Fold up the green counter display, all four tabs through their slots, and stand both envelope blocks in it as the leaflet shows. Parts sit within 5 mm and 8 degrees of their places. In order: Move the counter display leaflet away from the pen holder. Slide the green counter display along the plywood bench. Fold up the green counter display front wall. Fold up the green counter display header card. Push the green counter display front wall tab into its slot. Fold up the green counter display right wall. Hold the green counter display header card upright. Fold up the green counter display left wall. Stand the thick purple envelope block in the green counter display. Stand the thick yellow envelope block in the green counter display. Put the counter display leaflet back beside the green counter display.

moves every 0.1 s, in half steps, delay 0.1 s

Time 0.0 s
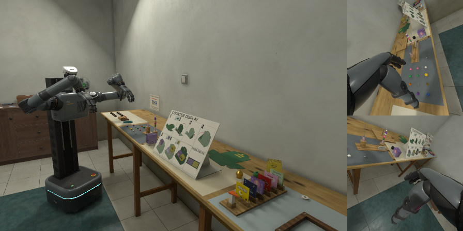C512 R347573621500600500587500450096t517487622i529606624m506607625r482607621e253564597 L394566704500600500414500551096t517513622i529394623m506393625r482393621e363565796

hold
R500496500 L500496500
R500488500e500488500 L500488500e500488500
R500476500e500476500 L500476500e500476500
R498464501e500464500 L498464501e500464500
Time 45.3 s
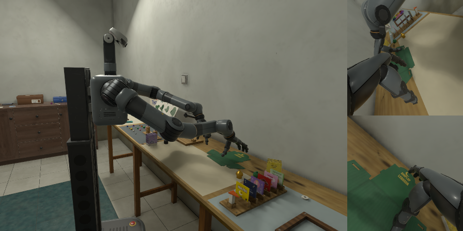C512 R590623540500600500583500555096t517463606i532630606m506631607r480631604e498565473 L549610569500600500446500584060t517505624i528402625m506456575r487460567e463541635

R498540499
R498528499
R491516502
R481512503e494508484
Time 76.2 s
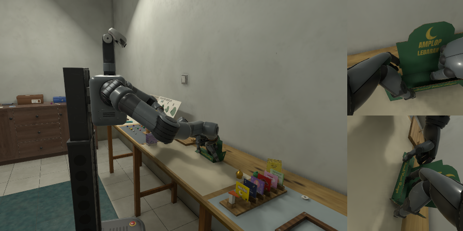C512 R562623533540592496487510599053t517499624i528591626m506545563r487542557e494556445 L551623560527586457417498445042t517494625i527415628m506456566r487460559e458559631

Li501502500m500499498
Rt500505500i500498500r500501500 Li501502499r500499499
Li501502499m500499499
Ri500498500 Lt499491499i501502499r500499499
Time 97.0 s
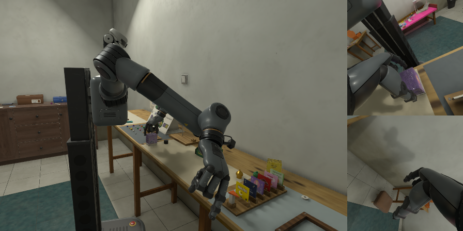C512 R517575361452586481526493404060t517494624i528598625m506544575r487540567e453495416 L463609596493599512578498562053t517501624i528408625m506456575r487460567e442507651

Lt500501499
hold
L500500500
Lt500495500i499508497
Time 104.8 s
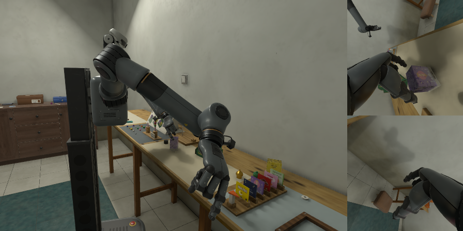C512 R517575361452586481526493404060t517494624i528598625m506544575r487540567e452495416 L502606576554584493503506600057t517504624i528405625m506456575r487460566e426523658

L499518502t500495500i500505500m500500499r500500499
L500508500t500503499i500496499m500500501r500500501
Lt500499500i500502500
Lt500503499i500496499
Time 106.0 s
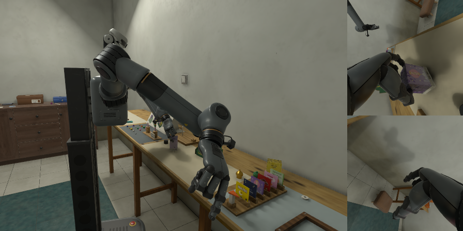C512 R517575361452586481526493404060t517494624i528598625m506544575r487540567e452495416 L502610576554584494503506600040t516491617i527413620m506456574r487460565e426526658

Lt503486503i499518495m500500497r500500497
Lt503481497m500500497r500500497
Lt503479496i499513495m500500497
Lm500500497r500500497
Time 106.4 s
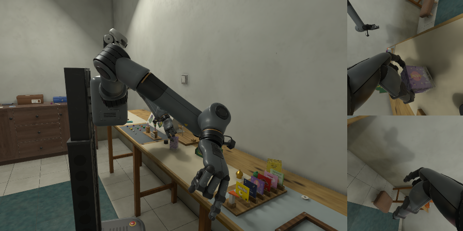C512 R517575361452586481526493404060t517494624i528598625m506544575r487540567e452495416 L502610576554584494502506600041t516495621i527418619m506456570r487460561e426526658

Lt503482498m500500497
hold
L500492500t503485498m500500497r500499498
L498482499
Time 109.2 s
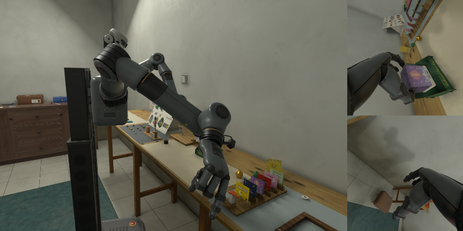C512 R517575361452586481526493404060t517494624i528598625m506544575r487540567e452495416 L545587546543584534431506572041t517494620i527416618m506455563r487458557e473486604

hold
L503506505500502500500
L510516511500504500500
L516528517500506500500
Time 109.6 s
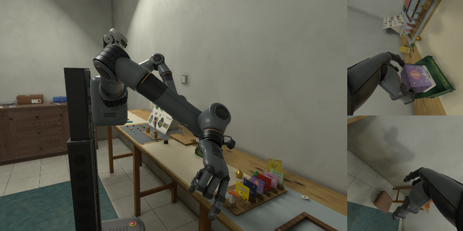C512 R517575361452586481526493404060t517494624i528598625m506544575r487540567e452495416 L545588546543584534432506573041t517494620i527416618m506455563r487458557e473487605

L519538522498506499500
L516540519498504499500
L511540513
L507540506e512534503
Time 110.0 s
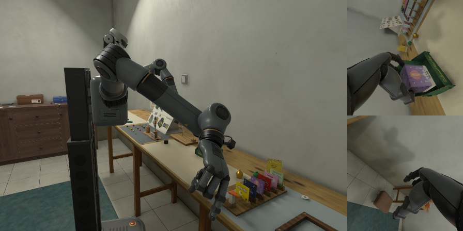C512 R517575361452586481526493404060t517494624i528598625m506544575r487540567e452495416 L549596550545584532435506575041t517494620i527416618m506455563r487458557e476495609

L502540501e513534499
L498538499e510532501
L498534499e508528502
L498532499500502500500
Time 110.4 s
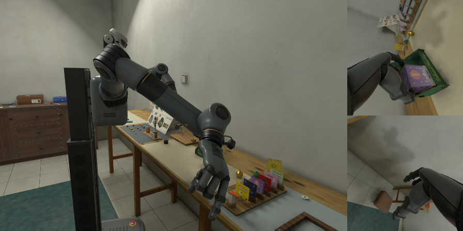C512 R517575361452586481526493404060t517494624i528598625m506544575r487540567e452495416 L550604550545584532435506575041t517494620i527416618m506455563r487458557e478502610

L498528499
L496520499e503532511
L498510499e501526513
L499504502e500514506
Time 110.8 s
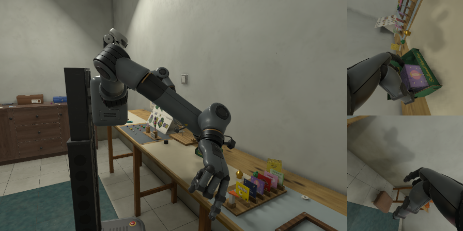C512 R517575361452586481526493404060t517494624i528598625m506544575r487540567e452495416 L549610550545584531435506576041t517494620i527416618m506455563r487458557e479509611

hold
hold
L500502500
L501506498t501487499i499512498
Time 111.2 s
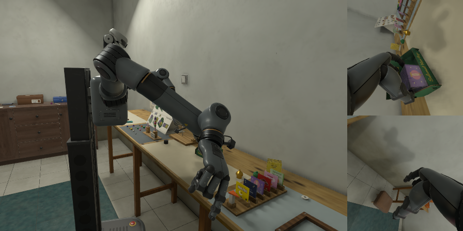C512 R517575361452586481526493404060t517494624i528598625m506544575r487540567e452495416 L549610550545584531435506576041t517494620i527416618m506455563r487458557e479510612

Lt501496500i500504500
L500498500t500501501i500500501
L498496499t501501502i500499502
L498492499t501499501i500500501
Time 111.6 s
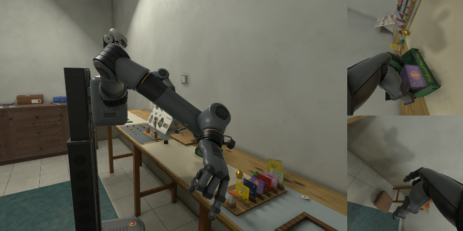C512 R517575361452586481526493404060t517494624i528598625m506544575r487540567e452495416 L549611550545584531435506576044t516495620i527415618m506455563r487458557e480511612

L498488499t501499501i500500501
L496480499t500500502i500499503
L489464493t500508502i501491506m500501503r500501503
L484448490t500512502i501487505m500500506r500501505
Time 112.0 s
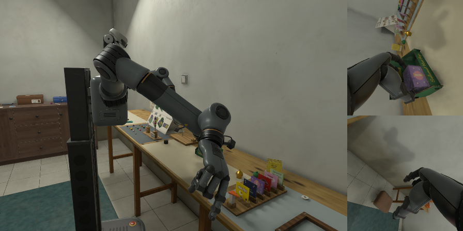C512 R517575361452586481526493404060t517494624i528598625m506544575r487540567e452495416 L549607549545584531435507576045t517496622i527413621m506455563r487458557e479509612

L479430486t500508501i501491502m500499507r500502506e483434493
L476420483m500500506r500501506e478426488
L477434484m500501505e480440490
L482456489500498500500m500501504r500500503e485460494
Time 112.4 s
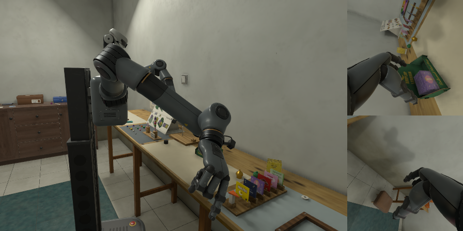C512 R517575361452586481526493404060t517494624i528598625m506544575r487540567e452495416 L544592546545584531435507576060t517506624i528402625m506455571r487460564e475496611

L482468497500492500500e486464492
L476464504500486500500
L460444510499476502500
L444426514498466501500
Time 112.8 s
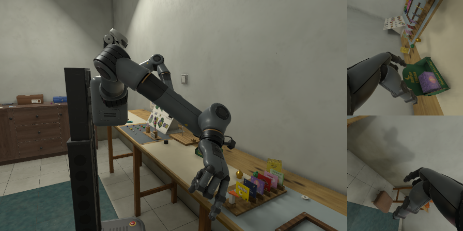C512 R517575361452586481526493404060t517494624i528598625m506544575r487540567e452495416 L539584546543584534430507571060t517505624i528402625m506456574r487460566e472487610

L439422527494460507500e445424496
L446430546489460511500e434432514
L458438563481458518500e428448537
L465446576475458522500e424464554
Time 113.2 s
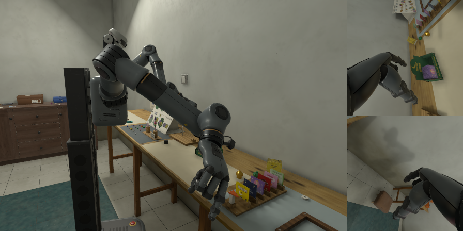C512 R516575360452586481526493404060t517494624i528598625m506544575r487540567e452495416 L527568554527588538412506548060t517506624i528402625m506456574r487460566e460473611

L466450580473458522500e420474559
L466450582473458522500e418484559
L466450580473458524500e420506568
L466452580473458524500e425524573
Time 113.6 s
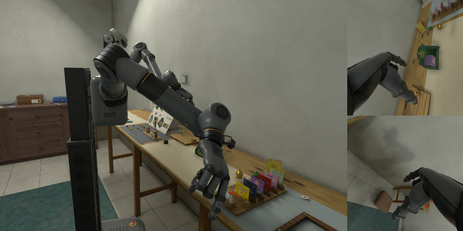C512 R517575361452586481526493404060t517494624i528598625m506544575r487540567e453495416 L519557571502597524402498517060t517506624i528402625m506456574r487460566e443467624

L468454582473458522500
L469456577473462522500
L474466557481472518500
L484476537489480511500
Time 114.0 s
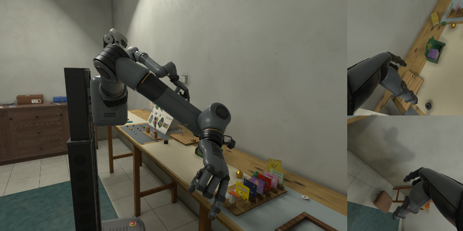C512 R517575361452586481526493404060t517494624i528598625m506544575r487540567e452495416 L511548586483599501402483491060t517506624i528402625m506456574r487460566e427473638

L493488519
L500496506499496504500
hold
L502500501500500500500
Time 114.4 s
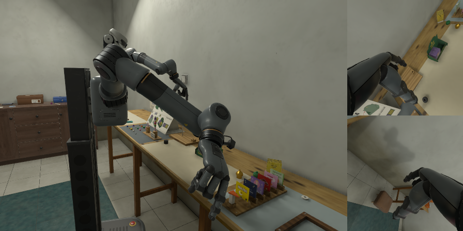C512 R517575361452586481526493404060t517494624i528598625m506544575r487540567e452495416 L509546589479598497403479485060t517506624i528402625m506456574r487460566e422475641

hold
hold
hold
B500500506
B500500516
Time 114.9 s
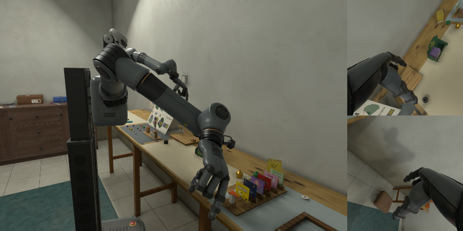C512 R516575361452586481526493404060t517494624i528598625m506544575r487540567e452495416 L509546589480598497403479485060t517506624i528402625m506456574r487460566e423475641

B500500529
R503498505 L499502504 B500500541
L498502506 B500500551
B500500560
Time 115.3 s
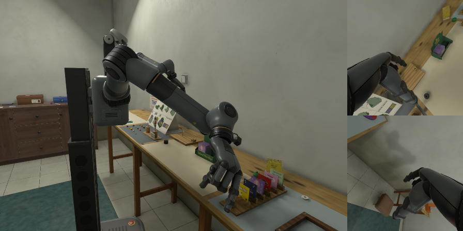C512 R529575369454586478533493406060t517494624i528598625m506544575r487540567e461495420 L505546596480598496405479478060t517506624i528402625m506456574r487460566e414475642

R501498503 B500500567
L497498501 B500500572
B500500576
B500500578
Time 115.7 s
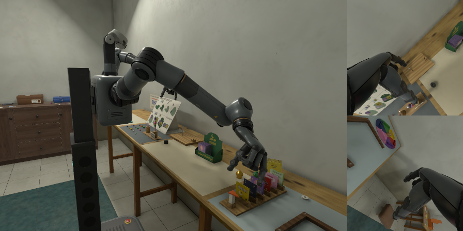C512 R557575397459586469551493414060t517494624i528598625m506544575r487540567e481496433 L489546615481598492411479460060t517506624i528402625m506456574r487460566e391475642

R500500500 B500500579
B500500578
R500500500 B500500575
B500500570
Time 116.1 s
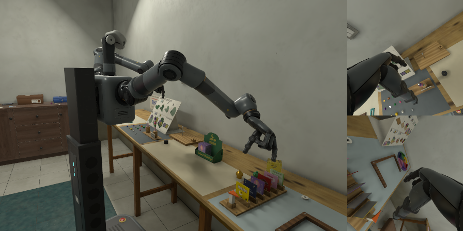C512 R584575437467586460569493428060t517494624i528598625m506544575r487540567e501496453 L466546633484598487422479440060t517506624i528402625m506456574r487460566e365475636

B500500563
R499500498 B500500555
L502500499 B500500545
R499500496 B500500534
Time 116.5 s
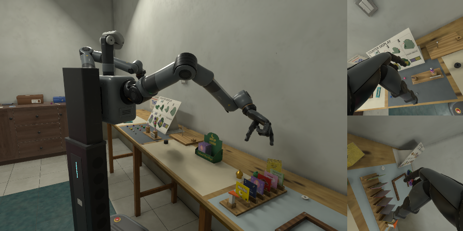C512 R598575473476586454582493443060t517494624i528598625m506544575r487540567e514496473 L445546643486598484435479427060t517506624i528402625m506456574r487460566e345475626

B500500523
R500500496 B500500511
R500500496 L503500498
hold
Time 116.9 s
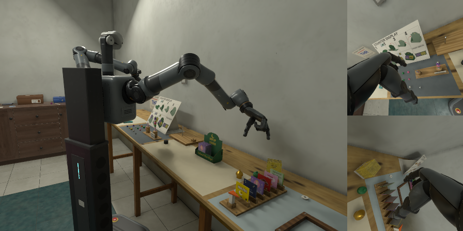C512 R601575488479586453586493449060t517494624i528598625m506544575r487540567e517496482 L436546646488598483441479422060t517506624i528402625m506456574r487460566e338475622

hold
hold
hold
R501500502
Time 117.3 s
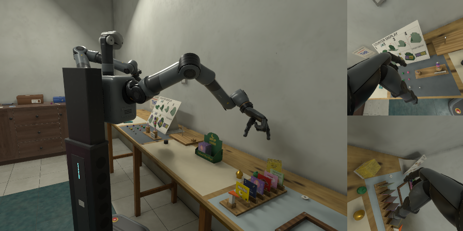C512 R601575487479586453586493449060t517494624i528598625m506544575r487540567e517495482 L437546646487598483441479422060t517506624i528402625m506456574r487460566e338475622

R513506502
R527516502
R552530506
R573542510
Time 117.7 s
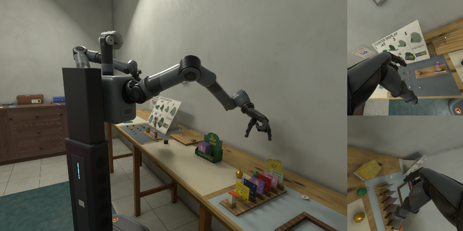C512 R604576488479586453586493449060t517494624i528598625m506544575r487540567e519499482 L436546646488598483441479422060t517506624i528402625m506456574r487460566e338475622

R581548510500502500500
R579550511
R571552509
R559556509
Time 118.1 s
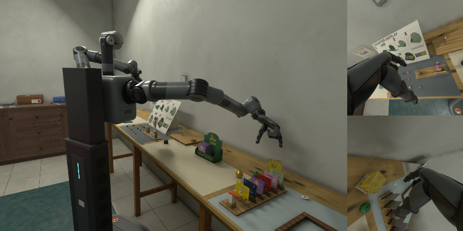C512 R620586490477586454585494448060t517494624i528598625m506544575r487540567e528525488 L437546645488598484441479422060t517506624i528402625m506456574r487460566e338475622

R539556507
R519554505
R507542500
R503526498501500497500
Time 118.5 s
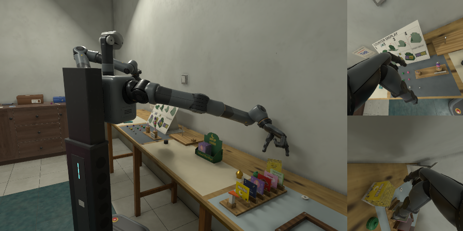C512 R629598492477585453585494448060t517494624i528598625m506544575r487540567e532540503 L437546646488598483441479422060t517506624i528402625m506456574r487460566e338475622

R501512497
hold
hold
hold
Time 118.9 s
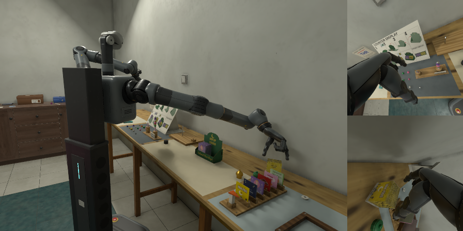C512 R629602492478586454585494448060t517494624i528598625m506544575r487540567e532543505 L436546646488598483441479422060t517506624i528402625m506456574r487460566e338475622

hold
R500510500
R499522503499498498500t500502500i500498500
R498532504i500499500
R498536501t500508501i499493501m500500498r500500498
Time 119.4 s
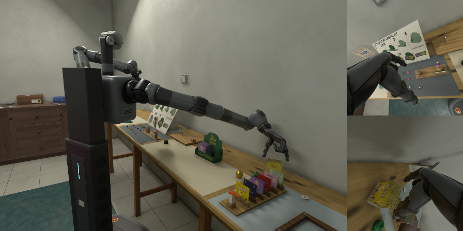C512 R629604492479586453585493448059t517495624i528598625m506544575r487540567e531544505 L436546646488598483441479422060t517506624i528402625m506456574r487460566e338475622

R500530500t500501500i500499500m500501500r500500499
R501518502t500506501i500494501m500500499
R500508500t500498499i500502499m500500501r500500501
R498502501t500502500i500498500
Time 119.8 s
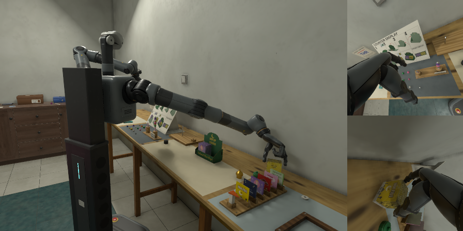C512 R629610492479586453586493449053t517499624i528594626m506544574r487540566e531548509 L437546646487598483441479422060t517506624i528402625m506456574r487460566e338475622

Rt500508501i499493501m500500497r500501498
Rt500501500i500501500m500500501r500500501
Rt500505500i500496500m500500499r500500499
Rt500498499i500502499m500500502r500500501
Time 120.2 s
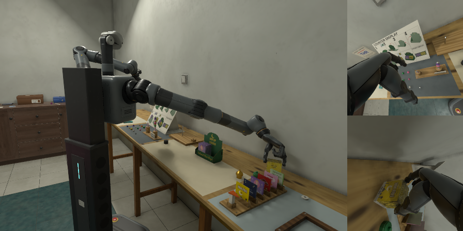C512 R629610492479586453586493449046t517504625i527589627m506544573r487541565e531548509 L436546645488598483441479422060t517506624i528402625m506456574r487460566e338475622

Rt500502495i500495493
Rt500507488i499493488r500500501
Rt500509486i499491487
Rt501510498i500496504m500500499r500500499
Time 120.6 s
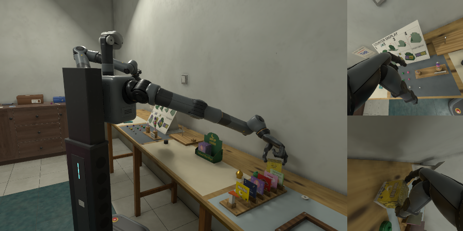C512 R629610492479586453586493449042t517506620i527586620m506544575r487541566e531548509 L436546646488598483441479422060t517506624i528402625m506456574r487460566e338475622

Rt501508508i499489509m500500497r500500497
Rt501509509i499482507
Rt501511504i498480500m500500497r500500497
Rt502516498i499483496m500500497r500500497
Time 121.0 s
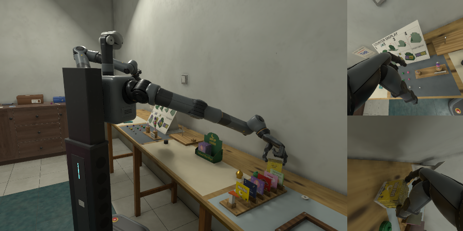C512 R629610492479586453586492449041t517507622i527585624m506544573r487540564e531548509 L436546646488598483441479422060t517506624i528402625m506456574r487460566e338475622

Rt502518496m500500497r500500497
Ri499486496m500500497r500500497
Rm500500497r500500497
R500492500t503513498m500500497
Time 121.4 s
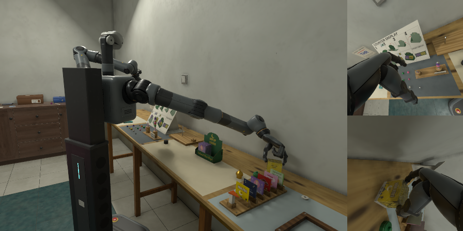C512 R629610492479586453586493449039t516510621i527586622m506544569r487541561e531548509 L437546646487598483441479422060t517506624i528402625m506456574r487460566e338475622

R500482500m500500497r500501498
R500460500
R499436498m500501498r500501498
R496412498500498500500e503440450
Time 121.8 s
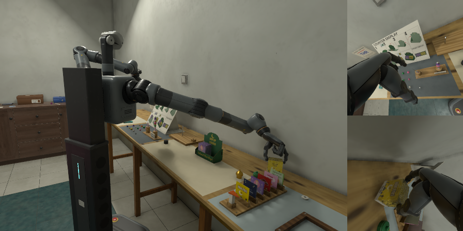C512 R629607492479586453586493449039t517511621i527587622m506544565r487541558e531545506 L437546646487598483441479422060t517506624i528402625m506456574r487460566e338475622

R488402500500496500500
R467416496500490500500i499481498m500500499r500501500
R449434496500484500500
R430448495498478501500
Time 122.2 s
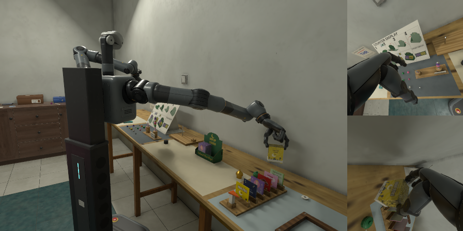C512 R626588492482586452588492452039t517510621i527587622m506545564r487542556e530531492 L437546646487598483441479422060t517506624i528402625m506456574r487460566e338475622

R414462496497472499500
R409476496498472501500
R425486496499480503500
R453490495501490502500
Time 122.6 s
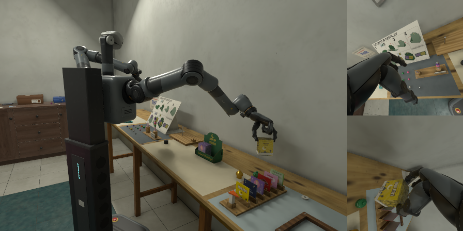C512 R610580490493585447595490471039t517510621i527587622m506545563r486543557e519498482 L437546645487598483441479422060t517506624i528402625m506456574r487460566e339475622

hold
hold
R502502499
R498500501501500502500
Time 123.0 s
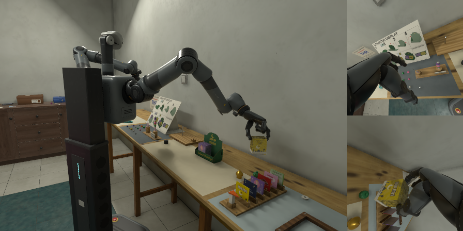C512 R605579489495585447596490475039t517510621i527587622m506545563r486543557e515490484 L437546646487598483441479422060t517506624i528402625m506456574r487460566e338475622

hold
hold
hold
hold
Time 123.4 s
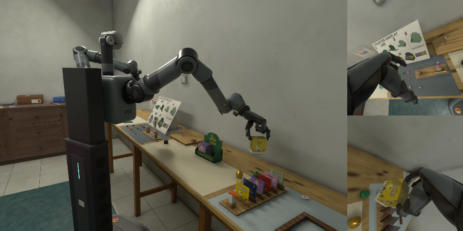C512 R604579490494585448596491475039t517510621i527587622m506545563r486543557e515490484 L436546646488598483441479422060t517506624i528402625m506456574r487460566e338475622

R501498502
R499498503 L500500500 B500500499
R500498504 L502500499 B500500497
R500500504500498500500 L503500498 B500500495
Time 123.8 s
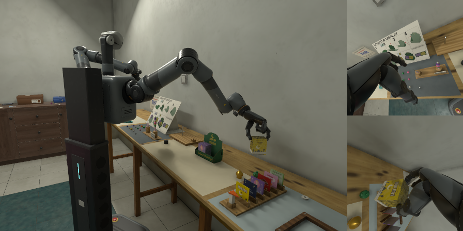C512 R605579490494585448596491475039t517510621i527587622m506545563r486543557e515490484 L437546645487598483441479422060t517506624i528402625m506456574r487460566e338475622

R501500506 L506500499500502500500 B500500494
R501500509 L506500499 B500500493
R501498513500498500500 L503500498 B500500492
R502498515 L502500499500502500500 B500500490
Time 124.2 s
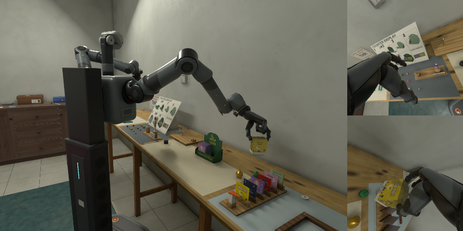C512 R604579488494585448596491474039t517510621i527587622m506545563r486543557e515491482 L440546645487598484439479423060t517506624i528402625m506456574r487460566e341474623

R503498520500496500500 L503500498 B500500489
R503498524 B500500489
R505500530500496500500 L503500498 B500500488
R507500532500496500500 B500500487
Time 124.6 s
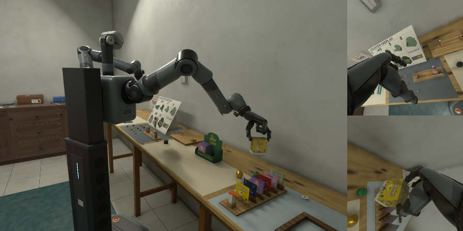C512 R604579486493585448596491474039t517510621i527587622m506545563r486543557e514492479 L444546643486598484436479426060t517506624i528402625m506456574r487460566e345474625

R508498533500494500500 L504500499 B500500485
R507498534500494500500 L504500499500502500500 B500500485
R508498539499494498500 L503498498 B500500484
R508498541500494500500 L503498498 B500500483
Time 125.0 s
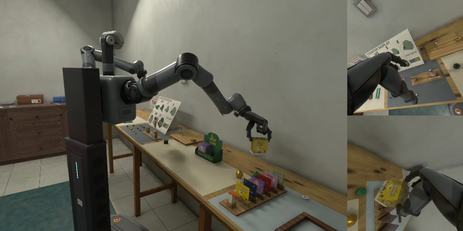C512 R604579485493585448596491473039t517510621i527587622m506545563r486543557e514497473 L450546641486598485433479429060t517506624i528402625m506456574r487460566e350474628

R508500544500494500500 B500500482
R510500546502494499500 L503500500 B500500481
R509500547502494499500 L504500499500502500500 B500500480
R509498549500492500500 L503500497 B500500479
